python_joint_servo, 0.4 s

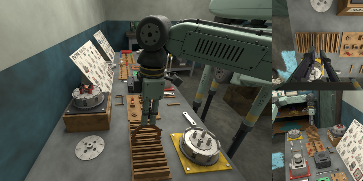R joints -46 108 75 108 -111 -98 -29, 665 -90 149, 1 0 -100, -59 -81 0, 15. Torso joints 595. Base. Camera 903 116 431, -58 -64 -51, -75 67 1
arm.servo_j([-0.800, 1.877, 1.310, 1.878, -1.942, -1.708, -0.513])
arm.gripper.move(0.015)
torso.move(0.595)
base.move(0.000, 0.000, 0.000)

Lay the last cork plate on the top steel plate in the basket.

arm.servo_j([-0.800, 1.841, 1.345, 1.904, -1.906, -1.682, -0.531])
